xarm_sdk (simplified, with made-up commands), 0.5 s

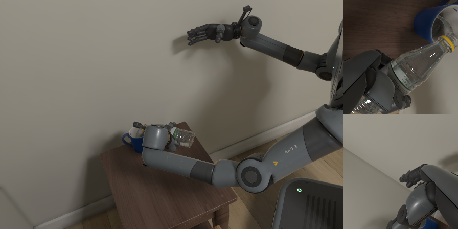R 579 -172 384, 20 98 9, 98 -20 -1, 96, tips 17 -13 122, 29 106 124, 6 107 125, -18 107 121. L 641 74 116, 2 -98 -21, -7 -21 98, 26, tips 16 -22 123, 26 -69 124, 6 -61 125, -14 -67 121. Camera 204 855 987, 36 -66 -66, -92 -38 -13
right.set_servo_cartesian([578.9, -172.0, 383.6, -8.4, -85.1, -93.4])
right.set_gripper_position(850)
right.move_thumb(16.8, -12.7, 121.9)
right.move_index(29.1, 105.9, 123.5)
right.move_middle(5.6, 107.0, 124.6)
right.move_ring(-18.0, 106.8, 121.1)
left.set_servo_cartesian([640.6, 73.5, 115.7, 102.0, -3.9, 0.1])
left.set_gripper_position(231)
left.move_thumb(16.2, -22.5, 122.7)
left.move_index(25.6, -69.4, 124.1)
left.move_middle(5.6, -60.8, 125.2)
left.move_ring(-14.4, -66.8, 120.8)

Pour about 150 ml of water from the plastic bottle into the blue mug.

right.set_servo_cartesian([578.4, -172.1, 383.9, -8.0, -85.1, -93.8])
left.set_servo_cartesian([640.5, 73.6, 116.5, 102.2, -3.9, 0.1])
left.set_gripper_position(100)
left.move_thumb(18.2, -39.0, 119.6)
left.move_index(24.6, -60.3, 122.7)
left.move_middle(5.6, -53.8, 123.0)
left.move_ring(-14.3, -65.0, 120.4)
